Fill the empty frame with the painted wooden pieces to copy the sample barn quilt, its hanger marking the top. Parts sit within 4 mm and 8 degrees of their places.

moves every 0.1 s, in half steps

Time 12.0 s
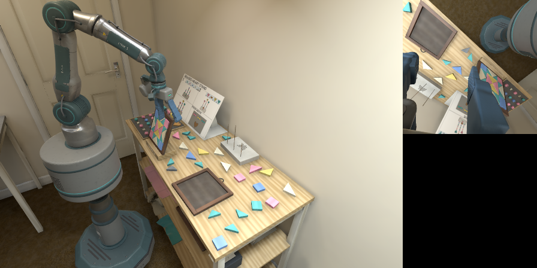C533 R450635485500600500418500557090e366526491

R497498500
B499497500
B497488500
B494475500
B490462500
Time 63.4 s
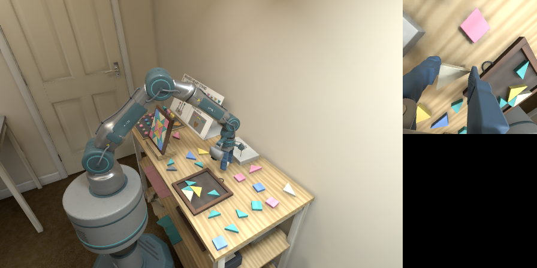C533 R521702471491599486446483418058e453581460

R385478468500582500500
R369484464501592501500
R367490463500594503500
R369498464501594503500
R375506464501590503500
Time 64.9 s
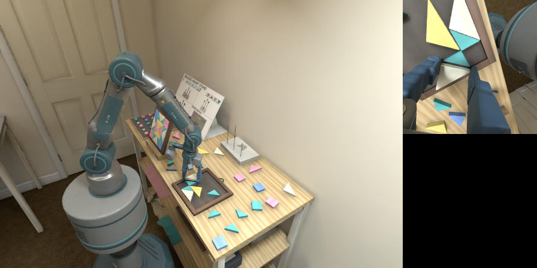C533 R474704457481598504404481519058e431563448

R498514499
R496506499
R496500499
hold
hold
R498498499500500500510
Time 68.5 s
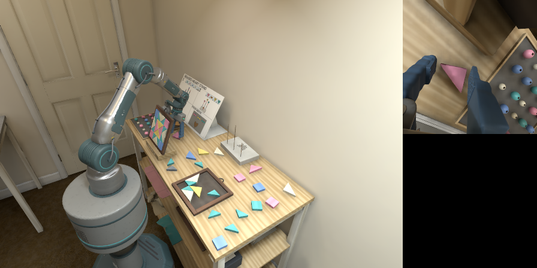C533 R447704560472596490420483558065e424583504

hold
hold
R500498497
hold
R500498497
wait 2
R500512500
R500526500
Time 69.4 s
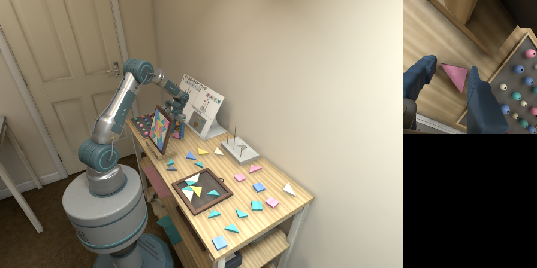C533 R447706560472596490421483558065e425584504

R500524500
R499510498
hold
R499498498500502500488
hold
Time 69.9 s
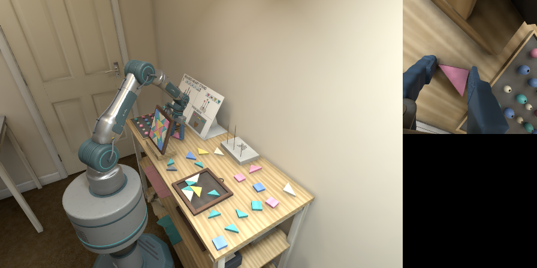C533 R447709560472596490421483559064e426585505

hold
hold
R499496498
R499480498500500500494
R501462494
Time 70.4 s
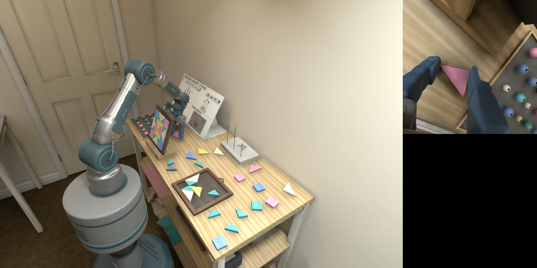C533 R447707560472595490421483559058e426585505

R514458479
R530468457
R544478429
R553482407
R556484388500508500500
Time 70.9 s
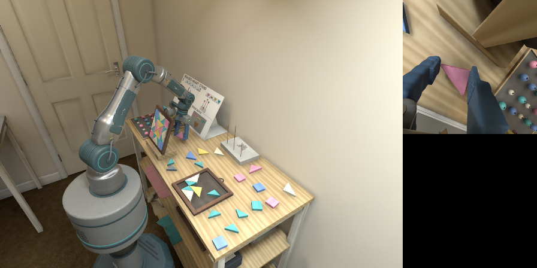C533 R457700545472595491421482559058e428579496

R557486379499516498500
R555488376499528498500
R553490377497538500500
R550492378497546500500
R548492379497550500500
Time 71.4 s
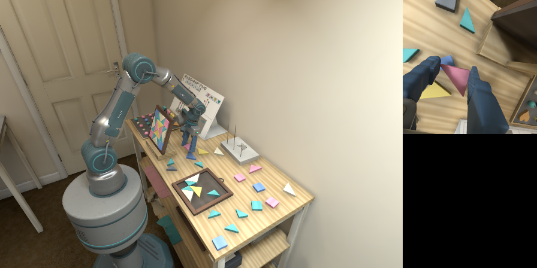C533 R471698514470595500443482580058e433571477

R548494378498552499500
R546496378498552499500
R544500379496552498500
R542500379496550499500
R542502379498550499500
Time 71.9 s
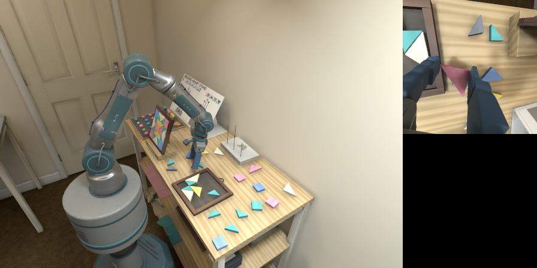C533 R483698483473595513484483597058e437568459

R543502378498552500500
R542506380498550500500
R540506381496544500500
R536508389496534500500
R532508398498524498500
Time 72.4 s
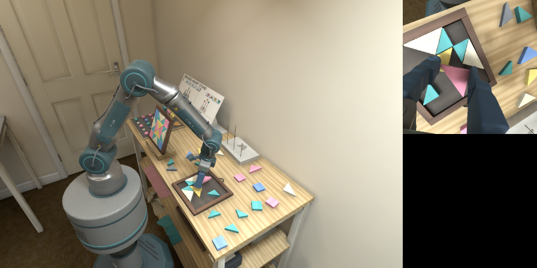C533 R493700454478595522521483596058e441569442

R523510422498514498500
R513510445
R505508472
hold
hold
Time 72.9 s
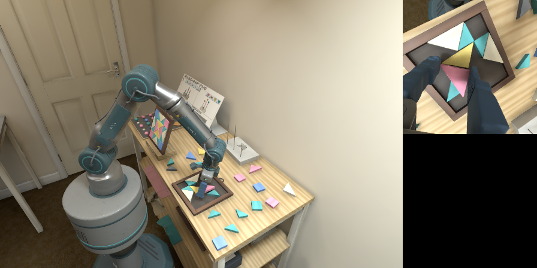C533 R496702444480596522525484595058e444571436

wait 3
R496496501
hold
hold
R498498501
hold
R498500501
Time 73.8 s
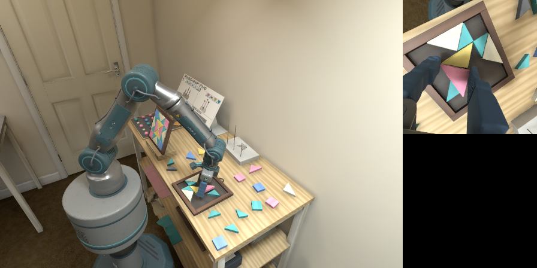C533 R496702444480596521525484595058e444571436

R496512499499498498500
R496524499
R495522495
R493514496
R493508496
